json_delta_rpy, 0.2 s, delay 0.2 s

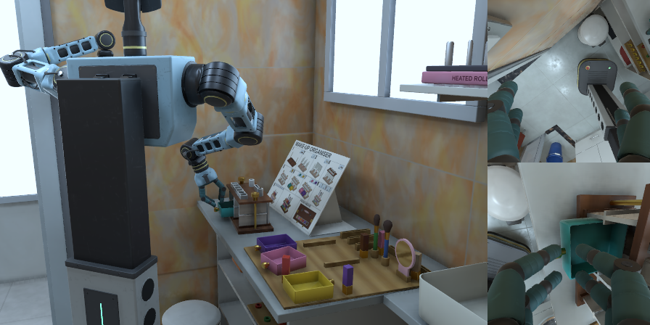R 468 -36 79, 22 -32 -92, 50 -77 39, 15, tips 18 -16 131, 19 16 131, -19 16 131, -19 -16 131. L 353 336 450, 0 0 -100, 0 -100 0, 112, tips 19 66 131, 19 -66 131, -19 -66 131, -19 66 131. Base. Camera -952 -696 568, 91 35 -21, 36 -93 -1

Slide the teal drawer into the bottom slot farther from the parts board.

{"right": {"position": {"x": -12.1, "y": 7.5, "z": -13.8}, "rotation": {"roll": 0.5, "pitch": 0.4, "yaw": 0.0}, "grip": 0.07, "thumb": {"thumb_x": 0.0, "thumb_y": 2.3, "thumb_z": 0.0}, "index": {"index_x": 0.0, "index_y": -2.2, "index_z": 0.0}, "middle": {"middle_x": 0.0, "middle_y": -2.0, "middle_z": 0.0}, "ring": {"ring_x": 0.0, "ring_y": 1.9, "ring_z": 0.0}}}
